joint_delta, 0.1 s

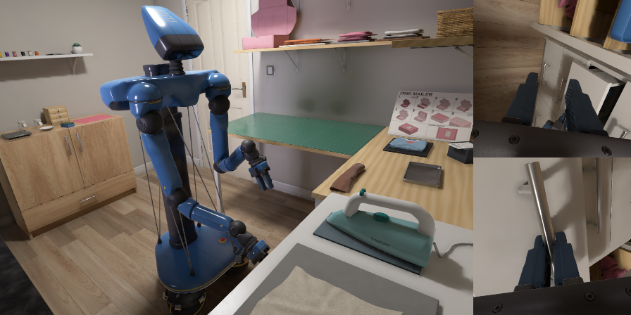R joints -12 8 73 -23 -26 -62, 657 -128 555, 85 1 -53, -53 0 -85, 12. L joints -13 -10 141 -7 -102 -80, 422 162 736, 50 0 -87, 87 0 50, 36. Torso joints 449. Base. Camera 1141 -861 1380, -62 70 -36, 76 65 -6

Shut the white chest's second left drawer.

R506541446492513508488 L500501499500500500501 B500500500
